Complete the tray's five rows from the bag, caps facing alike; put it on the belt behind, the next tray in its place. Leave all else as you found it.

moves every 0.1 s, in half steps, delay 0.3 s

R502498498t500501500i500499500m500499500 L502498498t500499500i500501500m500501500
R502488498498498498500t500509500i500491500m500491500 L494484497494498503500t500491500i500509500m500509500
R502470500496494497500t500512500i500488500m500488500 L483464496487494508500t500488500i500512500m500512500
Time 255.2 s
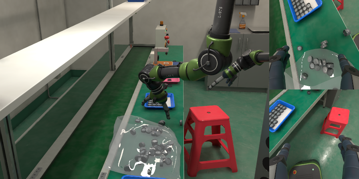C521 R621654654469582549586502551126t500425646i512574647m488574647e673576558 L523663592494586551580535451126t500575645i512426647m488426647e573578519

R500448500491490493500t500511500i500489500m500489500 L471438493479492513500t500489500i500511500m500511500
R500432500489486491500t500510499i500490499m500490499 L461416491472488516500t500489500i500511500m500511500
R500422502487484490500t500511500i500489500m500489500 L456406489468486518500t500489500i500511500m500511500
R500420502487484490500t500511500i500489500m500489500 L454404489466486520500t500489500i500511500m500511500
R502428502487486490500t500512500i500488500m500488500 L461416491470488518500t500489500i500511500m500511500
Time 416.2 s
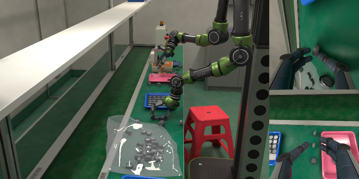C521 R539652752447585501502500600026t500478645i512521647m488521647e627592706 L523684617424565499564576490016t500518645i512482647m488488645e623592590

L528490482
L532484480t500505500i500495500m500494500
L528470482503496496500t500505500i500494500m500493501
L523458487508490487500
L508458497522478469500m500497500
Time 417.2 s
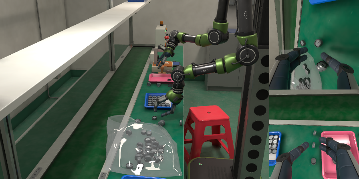C521 R539652752447585501502500600026t500478645i512521647m488521647e627592706 L529676613436577498577563509035t500526646i512475647m488475647e630590589

L476492521522436429500
L484492516514450446500
L491494509506470467500
hold
hold
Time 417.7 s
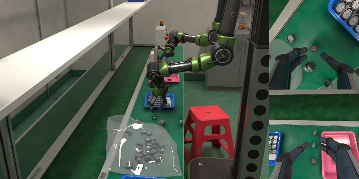C521 R539652752448585501502500600026t500478645i512521647m488521647e627592706 L525675619486599500581512557035t500526646i512474647m488474647e602592596

hold
hold
L500510496500480498500
L497520494498462496500
L497534494497452494500
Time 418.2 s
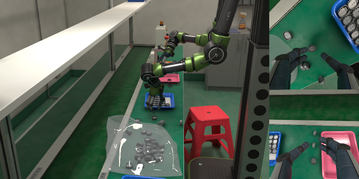C521 R539652752447585501502500600026t500478645i512521647m488521647e627592706 L524674620496600501576502565035t500526646i512474647m488474647e594591597

L497542494498456496500
L498544496498470498500
L500540496500482500500
L500530498500492500500
L502520498t500496500i500504500m500504500
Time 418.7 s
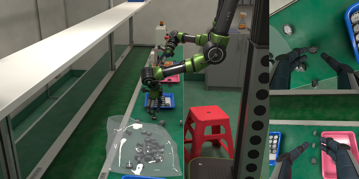C521 R539652752448585501502500600026t500478645i512521647m488521647e627592706 L524680619499600499559502581035t500526646i512474647m488474647e593590597

L502510500t500495500i500505500m500505500
Lt500495500i500505500m500505500
L502502500t500495500i500505500m500505500
Lt500497499i500503499m500503499
Lt500494498i500505499m500504499
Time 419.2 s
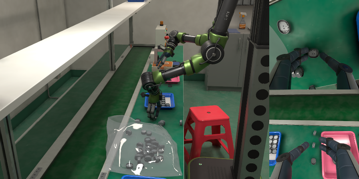C521 R539652752448585501502500600026t500478645i512521647m488521647e627592706 L523685619500600498554502584028t500523646i512478647m488478647e591590597

Lt500492497i500507498m500506498
Li500506498
Lt500492497i500507498m500507498
hold
hold
L502486500500500502500
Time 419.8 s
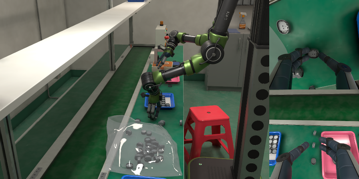C521 R539652752448585501502500600026t500478645i512521647m488521647e627592706 L523685619500600498554502584023t500520645i512480646m488480646e591590597

L504470503503500506500
L513454521508496519500
L525446541514492535500
L543442571522486550500
L554442598525480559500
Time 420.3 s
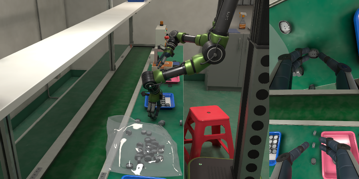C521 R539652752448585501502500600026t500478645i512521647m488521647e627592706 L523683619498600499554502584023t500520645i512480646m488480646e592590597

L565450621520476552500
L569464635513472537500
L568484641499470512500
L564502645487470492500
L558520642472470467500
